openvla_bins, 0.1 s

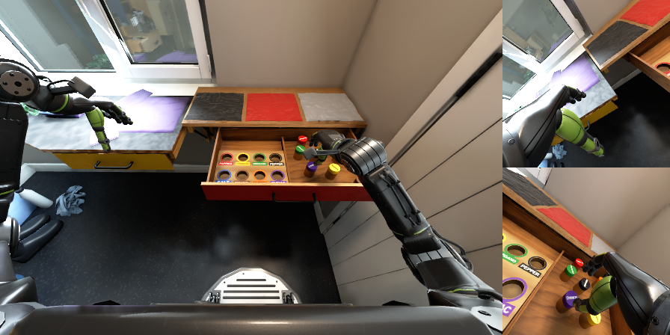R 220 -50 575, -1 36 93, 2 -93 36, 56, tips 15 11 125, 23 83 125, 6 82 125, -10 40 66, -21 39 60. L -382 -98 479, 0 64 77, 0 77 -64, 96, tips 15 12 123, 21 -106 124, 4 -106 125, -13 -107 122, -28 -104 102. Base. Head 0 50. Camera 544, 0 -64 -77

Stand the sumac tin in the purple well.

131 130 135 116 128 128 150 128 128 128 128 128 128 128 128 128 128 128 128 128 128 128 128 128 128 128 128 128 255 128 128 128 128 128 128 128 128 128 128 128 128 128 128 128 128 128 128 128 128
